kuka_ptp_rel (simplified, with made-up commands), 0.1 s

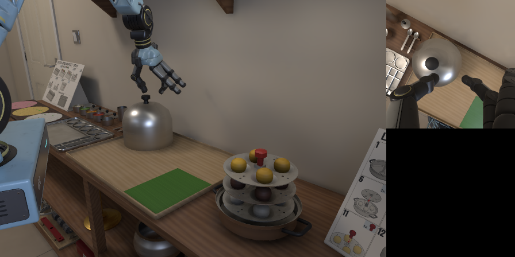R joints -53 32 -4 99 2 34 91, 544 575 1076, 18 19 -96, 74 -68 0, 52, tips 0 -39 176, 30 122 159, 0 36 178, -30 125 157. Torso joints 566. Camera 260 -597 1328, 34 88 -34, 93 -37 -1

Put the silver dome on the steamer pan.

PTP_REL {A1 -1.18, A2 1.17, A3 -0.24, A4 -1.92, A5 -0.14, A6 0.78, A7 1.18}
GRIP(51.9)
